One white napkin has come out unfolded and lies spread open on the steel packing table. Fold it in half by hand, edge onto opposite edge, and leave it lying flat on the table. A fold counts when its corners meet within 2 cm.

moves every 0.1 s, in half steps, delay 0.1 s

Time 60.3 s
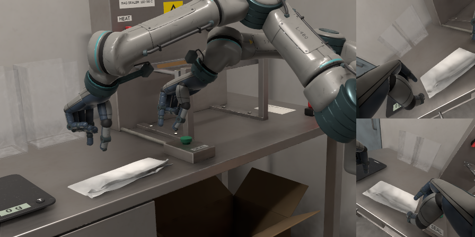C514 R490571525473593474431500573017t515523622i515573623m506536587r491531579l482532570e594536566 L452569494500600500568500426017t515477622i515428623m507463586r492468579l482468570e541503508

hold
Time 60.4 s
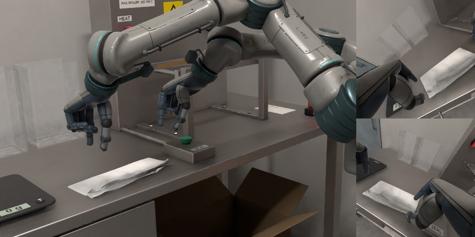C514 R490571525473593474431500573017t515523622i515573623m506536587r491531579l482532570e594536566 L452569494500600500568500426017t515477622i515428623m507463586r492468579l482468570e541503508

done
